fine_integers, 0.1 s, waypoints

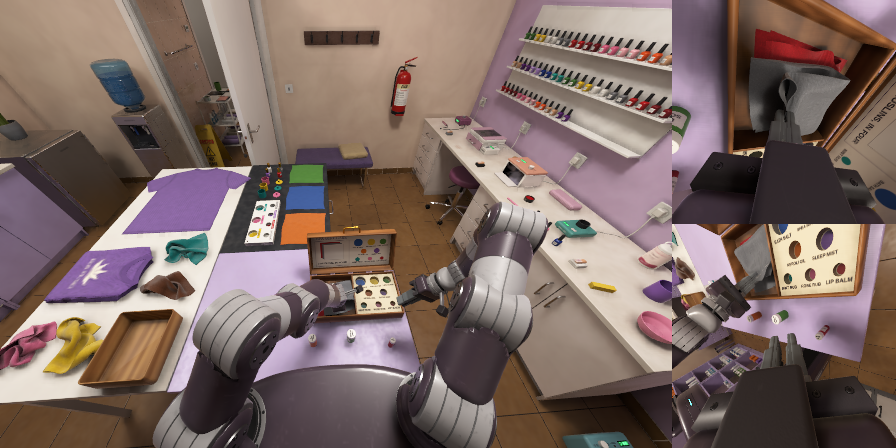R 367 -259 1017, 3 62 -78, 1 -78 -62, 11. L 459 -46 866, 38 -9 -92, 92 10 37, 3. Base. Camera 24 -8 1756, 70 -4 -71, -6 -100 0
36728,-25939,101717,-24703,33,-341,1135,45906,-4573,86624,18896,20438,2759,253,0,0,0

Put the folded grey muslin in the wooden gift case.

36727,-25941,101717,-24800,-84,-313,1134,44993,-4763,85832,18716,20430,2900,517,65,-58,0
